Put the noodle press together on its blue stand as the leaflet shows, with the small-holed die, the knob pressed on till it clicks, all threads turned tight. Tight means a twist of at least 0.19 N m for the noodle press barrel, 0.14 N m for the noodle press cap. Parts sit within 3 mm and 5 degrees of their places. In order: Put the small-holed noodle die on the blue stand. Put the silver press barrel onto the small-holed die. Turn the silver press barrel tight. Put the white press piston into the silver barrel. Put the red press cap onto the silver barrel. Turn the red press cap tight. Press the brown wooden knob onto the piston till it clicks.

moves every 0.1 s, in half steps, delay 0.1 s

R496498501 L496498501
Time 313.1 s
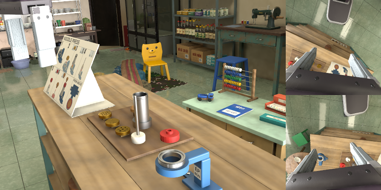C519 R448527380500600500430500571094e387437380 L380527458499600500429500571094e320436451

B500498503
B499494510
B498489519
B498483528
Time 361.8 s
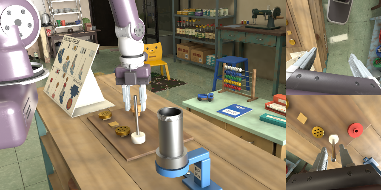C519 R489583454500600499598500482036e470462435 L380527455500600500402499478094e354436400

R500496498502500500464
hold
R500498498500500500500
hold
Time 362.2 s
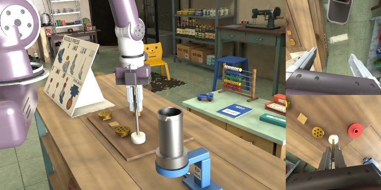C519 R489583454500600500598500483009e470462434 L380527455500600500402499478094e354436400

hold
hold
R499478496500488500500
R500456490500474500500
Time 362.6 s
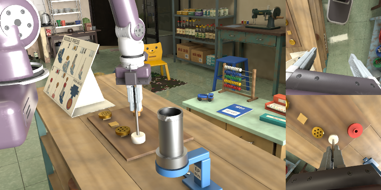C519 R489581454500600500599500486009e470461434 L380527455500600499402499478094e354436400

R505438474500468500500
R509428457500468500500
R515426444500466500500
R519430435498466500500
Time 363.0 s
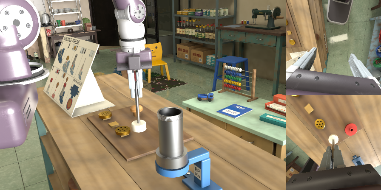C519 R491567446500600501599500511009e465450423 L380527455500600499402499478094e354436400

R518432433498464500500
R518432433498464500500
R518432433498464500500
R518432433498462500500
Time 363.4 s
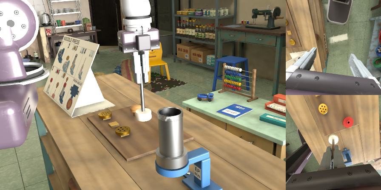C519 R496553432500600500593500538009e459441409 L380527455500600499402499478094e354436400

R518430433500462498500
R516430433498462500500
R518432431498462500500
R520438430498462500500
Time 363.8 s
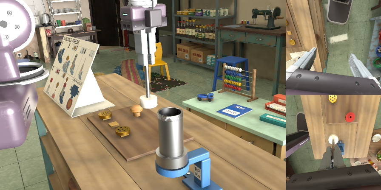C519 R500538417500600501578500563009e451435399 L380527454500600499402499478094e354436400

R521442426498462498500
R522448422498464498500
R522458420498464500500
R522468422498464500500
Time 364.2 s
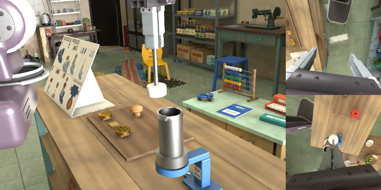C519 R504527401500600501557500582009e446433394 L380527454500600499402500478094e354436400

R520482430498466498500
R514492442498468498500
R510496459498468500500
R505498474498472500500
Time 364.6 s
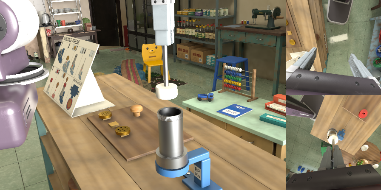C519 R508525389500600500534500594009e448433392 L380527454500600500402499478094e354436400

R503500487500482498500
hold
R498498498500500500500
hold
R498500498
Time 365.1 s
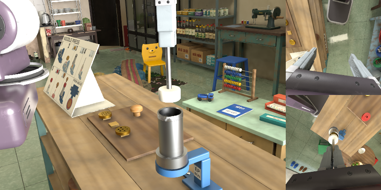C519 R508525387500600500527500596009e449434392 L380527454500600500402499478094e354436400

R498512500
R497526503
R498526502
R498520500
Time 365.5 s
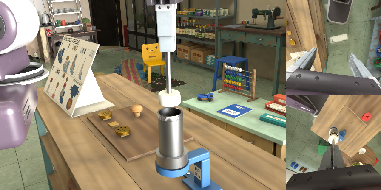C519 R508529387500600500527500596009e451434391 L380527454500600500402499478094e354436400

R496516501
R496516499
R498522498
R498534498
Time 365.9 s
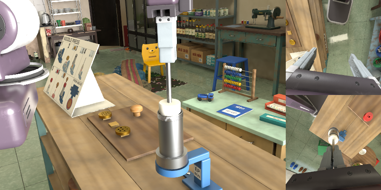C519 R508534387500600500527500596009e454435391 L380527454500600500402499478094e354436400

R498548498
R498558498
R496560499
R496556499
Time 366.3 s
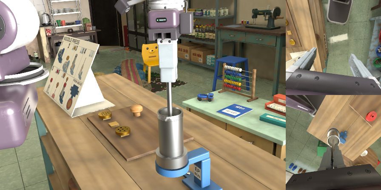C519 R509545387500600500527500596009e461439391 L380527454500600500402499478094e354436400

R496542499
R496530499
R496520499
R498512498
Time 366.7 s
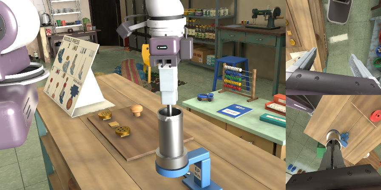C519 R508555387500600500527500596009e466442390 L380527454500600500402499478094e354436400

hold
hold
hold
R498500498500500500540
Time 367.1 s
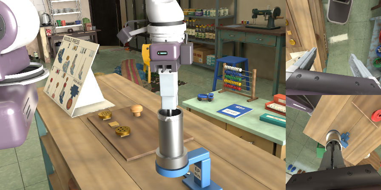C519 R508556387500600500527500596009e467443390 L380527454500600500402499478094e354436400

R498500498498500500540
R498498498498500500540
R498498500500500500527
hold
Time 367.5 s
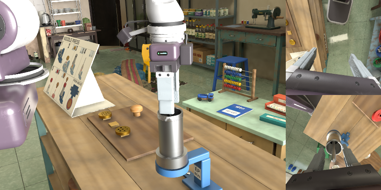C519 R508556387500600500527500596077e467443391 L380527454500600500402499478094e354436400

hold
R498484498500494500500
R498462498500486500500
R498442500500478500500
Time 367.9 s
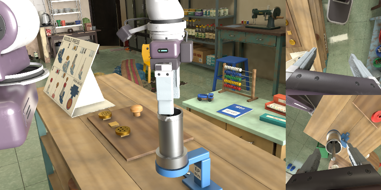C519 R508552387500600500522500598077e465441391 L380527454499600500402499478094e354436400

R498428502500472500500
R502432510500470500500
R509450523500470500500
R517478543500468502500
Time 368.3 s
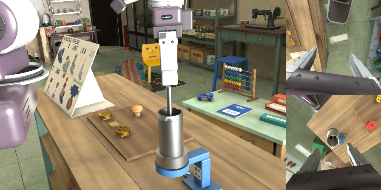C519 R509539390501600499500501600077e456437392 L380527454500600500402500478094e354436400

R524504566500466502500
R525528580500464500500
R520546586502464500500
R512560583502464500500
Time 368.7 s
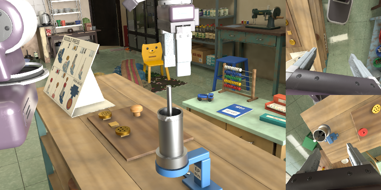C519 R515544406500600499473501596077e465440398 L380527454500600500402499478094e354436400

R504570577502462500500
R497576572502462500500
R492580569503462497500
R489582566503462497500
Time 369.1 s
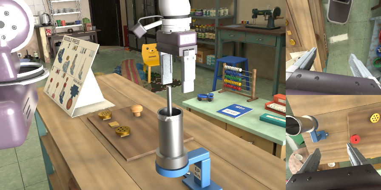C519 R515561423500600499447501585077e475449409 L380527454500600500402500478094e354436400

R489582564502462500500
R489582566502462500500
R492582567502464498500
R494580569503466497500
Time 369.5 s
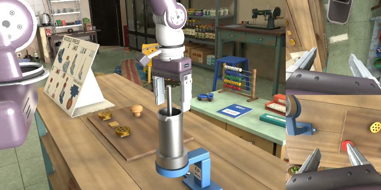C519 R514579437500600499425501566077e483462421 L380527455500600500402500478094e354436400

R494578567504468499500
R494572560502468500500
R497560552502470500500
R496546538502472500500
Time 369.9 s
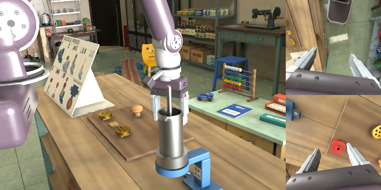C519 R514595451499600499411500546077e487476432 L380527455500600500402500478094e354436400

R495530526502474498500
R497516513503482497500
R498504502502492500500
hold
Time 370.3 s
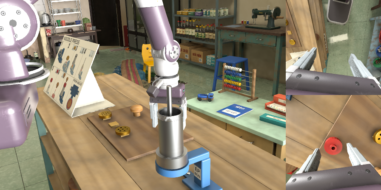C519 R513599455500600500406500534077e487481435 L380527455500600500402500478094e354436400

hold
hold
R498516500
R500534502
R500540502e517534513 Le500502500
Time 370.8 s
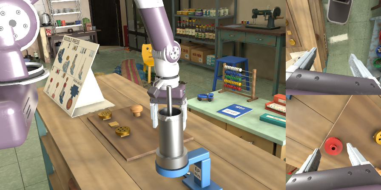C519 R513602455500600499406500534077e488484436 L380527455500600500402500478094e354436400

R500536500
R500522498
hold
hold
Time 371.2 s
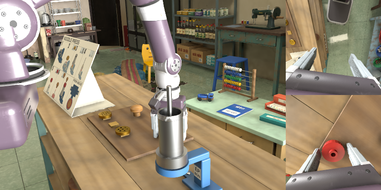C519 R514609456500600499406500534077e490489438 L380527455500600500402499478094e354436400

R498496498
hold
R498498498502500500460
R500498498502500500460
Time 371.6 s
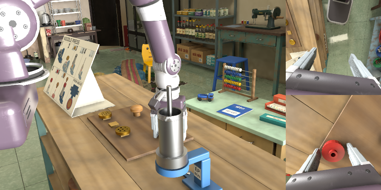C519 R514609456500600500406500534077e490488438 L380527455500600500402499478094e354436400

R500498498500500500460
R498496498500500500490
R498496498500500500490
R498498498500500500490
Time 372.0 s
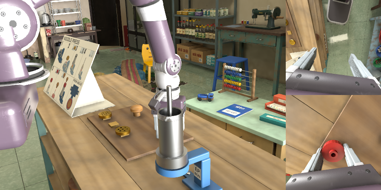C519 R514609456500600500406500534059e490488438 L380527455500600500402499478094e354436400

hold
hold
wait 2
R499478496500486500500
R498456492500472500500
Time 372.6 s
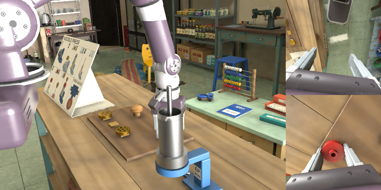C519 R514607456500600500404500530059e490487438 L380527455500600499402499478094e354436400

R498438480500468500500
R497426466500468500500
R496422452500466500500
R496424442498464500500
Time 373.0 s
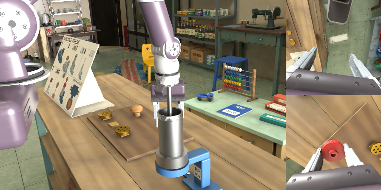C519 R513592449501600501400501505059e487473431 L380527455500600499402499478094e354436400

R493426438498464500500
R493428436498464500500
R495428438498464500500
R495428438498462502500
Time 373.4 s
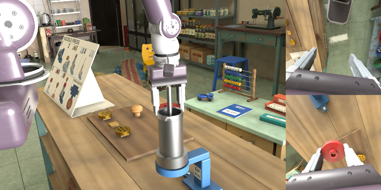C519 R512576436501600501403501477059e481458419 L380527455499600499402499478094e354436400

R493426438498462502500
R493426440498462500500
R495426440498462500500
R495428440498462500500
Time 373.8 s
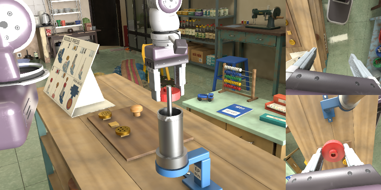C519 R511560423501600501414501450059e473447408 L380527455499600499402499478094e354436400

R495428438498462500500
R494428436498462500500
R494434432498464500500
R495440427498464500500
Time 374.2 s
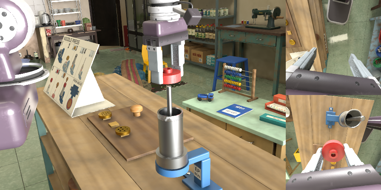C519 R510545409501600501431501427059e462439399 L380527454500600499402499478094e354436400

R494450424498464502500
R494464424498464502500
R496482431498466500500
R496496444498466500500
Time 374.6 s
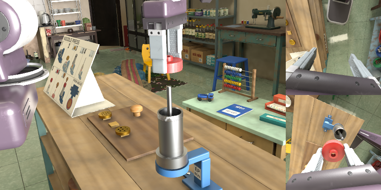C519 R509538393500600501454501411059e456436393 L380527454500600500402499478094e354436400

R498502460498466500500
R498504474498470498500
R497502486498482498500
hold
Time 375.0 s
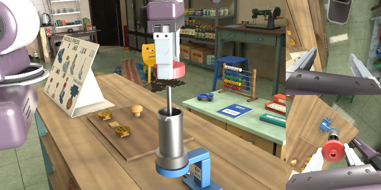C519 R508539387500600500473500404059e456436391 L380527454500600500402499478094e354436400

hold
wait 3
R498498502
hold
hold
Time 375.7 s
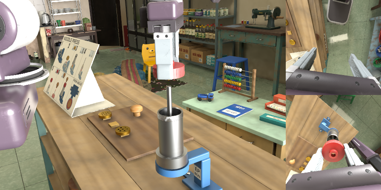C519 R508538387500600500473500404059e456436391 L380527454500600500402499478094e354436400

hold
R498518500
R498538502
R498536502
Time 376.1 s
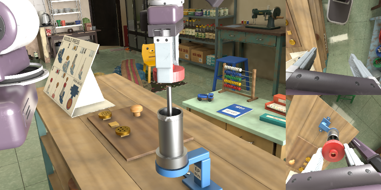C519 R508543388500600500473500404059e459437391 L380527454500600500402500478094e354436400

R498528500
R498520498
R498516498
R498520498
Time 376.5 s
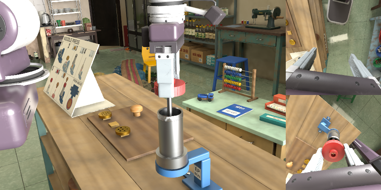C519 R509548388500600500473500404059e463439391 L380527454500600500402499478094e354436400

R498528498
R498530500
R498528500
R498522498
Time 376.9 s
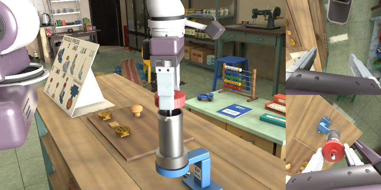C519 R509555388500600500473500404059e467442391 L380527454500600500402499478094e354436400

R498516498500502500500
R498510500500508500500
R498508500500514500500
R498506498500518500500
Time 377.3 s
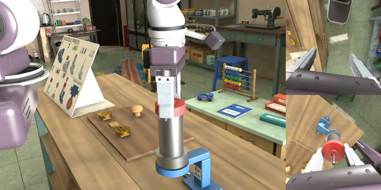C519 R509558388499600500468500405059e470444390 L380527454500600500402499478094e354436400

R498506498500518498500
R498504500500518498500
R498504500500516500500
R498502498500510500500
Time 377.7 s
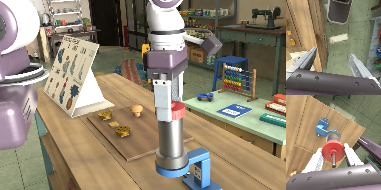C519 R509559388500600500455500411059e471444390 L380527454500600500402500478094e354436400

hold
hold
hold
R498502498500516500500
